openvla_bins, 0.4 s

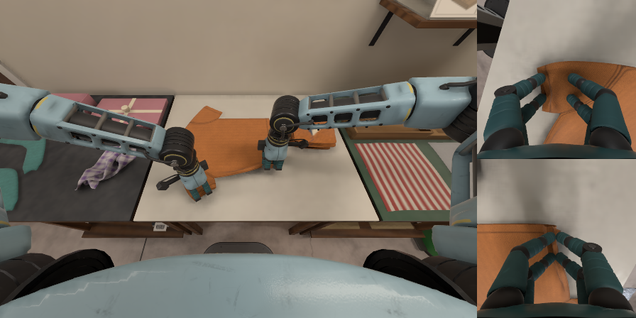R 110 18 556, 0 54 84, 0 84 -54, 0, tips 19 -9 132, 19 7 132, -19 5 132, -19 -9 132. L -131 95 530, 0 54 84, -54 -71 46, 32, tips 19 24 131, 19 -24 131, -19 -24 131, -19 25 131. Base. Head 0 57. Camera 514, 0 -54 -84

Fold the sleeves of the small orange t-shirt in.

128 128 128 128 128 128 0 128 128 128 128 128 128 128 128 128 128 128 128 127 126 130 128 128 128 48 128 123 128 128 132 128 128 133 128 128 124 128 128 128 128 128 128
